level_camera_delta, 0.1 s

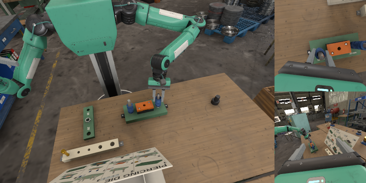R -493 279 367, 97 16 -17, -17 -2 -98, 110. L 69 606 481, -4 94 -34, -99 0 13, 33. Base. Camera 697, -6 74 67, 100 8 0

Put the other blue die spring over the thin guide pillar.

R500500500500500500500 L500507501500500500490 B500500500
